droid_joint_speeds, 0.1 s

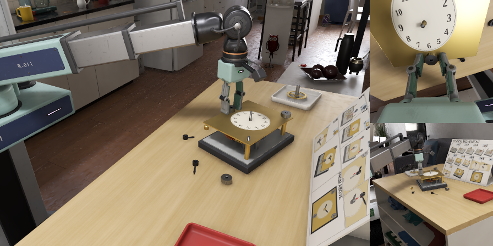R joints -23 101 141 142 0 -101 48, 721 288 100, 0 0 -100, -42 -91 0, 34. Torso joints 558. Base. Camera 996 -444 489, -44 75 -50, 87 50 -1

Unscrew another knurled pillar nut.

[0.00, 0.00, 0.002, 0.002, -0.01, -0.02, 2.24, 0.64, 0.000, 0.000, 0.000, 0.00]
